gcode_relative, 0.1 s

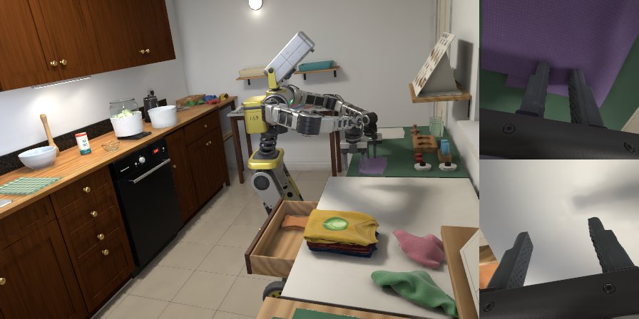R 398 -225 897, 1 0 -100, 99 -10 1, 60. L 495 145 814, 1 0 -100, -100 7 -1, 22. Base. Camera 364 -1817 1501, -28 91 -31, 96 25 -14

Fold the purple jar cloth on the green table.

T2 G91 G1 X-2.7 Y1.1 Z-0.1 A0.0 B-0.1 C0.8 S22.0
